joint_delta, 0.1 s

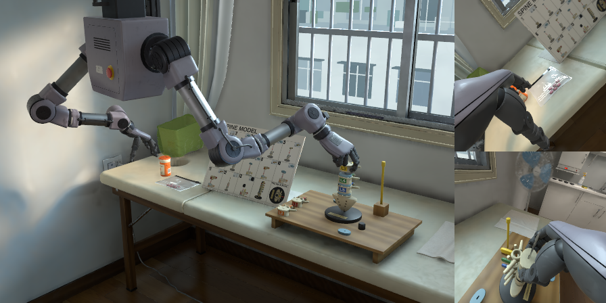R joints 13 24 90 -9 -77 86, 545 -514 247, 36 7 -93, 20 -98 0, 39, tips 15 18 124, 23 72 125, 5 72 126, -12 42 56, -28 39 51. L joints -53 13 133 0 -43 13, 200 305 145, 0 0 -100, -100 0 0, 96, tips 15 12 123, 26 -105 124, 5 -106 125, -16 -106 122, -40 -102 103. Torso joints 470. Base. Camera -850 -1684 866, 57 76 -30, 80 -61 -1

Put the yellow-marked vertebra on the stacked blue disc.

R497496489494514505485t501511498i500495499m500493498r500500500l500500500
